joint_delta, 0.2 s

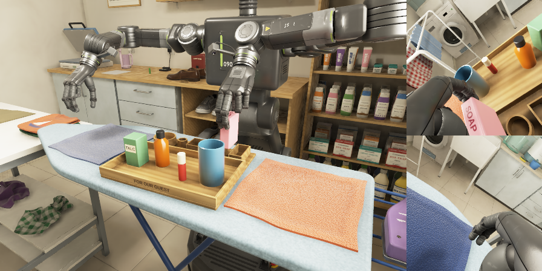R joints 40 93 -41 117 72 -50 38, 428 -418 988, 5 8 -99, 100 -7 5, 51, tips 15 14 124, 24 79 125, 7 80 125, -10 40 66, -22 39 60. L joints 105 39 -101 134 59 -86 100, 390 104 1004, 1 0 -100, -100 -5 -1, 61, tips 15 -8 124, 24 -84 125, 7 -85 125, -10 -42 56, -22 -42 51. Torso joints 303. Base. Camera 1017 377 1234, -81 -46 -37, -48 87 -2

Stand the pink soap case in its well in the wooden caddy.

R499499498498498502499501t500500500i500500500m500500500r500500500l500500500 L490545490541481499497485t501485499i500508500m500508499r500500500l501501501 T502 B500500500
